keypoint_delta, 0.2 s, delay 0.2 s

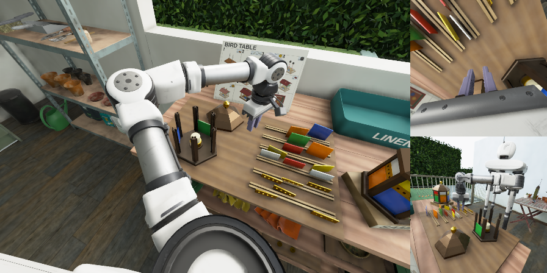R 180 437 436, -1 100 -1, -78 -1 -63, 20. Base. Camera 577, 0 75 66, 100 0 0

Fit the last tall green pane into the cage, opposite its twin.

R598500500496500508508501495 B500500500
